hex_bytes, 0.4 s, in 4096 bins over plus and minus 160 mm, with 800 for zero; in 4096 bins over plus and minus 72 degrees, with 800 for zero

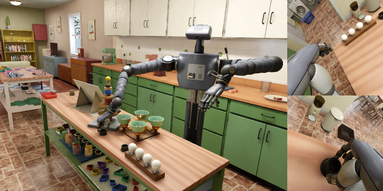R -263 632 1383, 0 100 1, -93 0 -38, 25, tips 15 20 124, 15 74 125, 7 45 62, -10 42 56, -22 42 51. L 365 346 1090, 0 100 0, 82 0 58, 96, tips 15 22 117, 21 -116 118, 4 -117 119, -12 -117 116, -28 -112 97. Base. Camera 663, 1 26 97, 100 -3 0

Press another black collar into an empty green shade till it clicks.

8BC7384FB7FE80272AE67800800800800800800800800800800800800800800800800800800800800800000800800800800800800800800800800800800800800800800800800
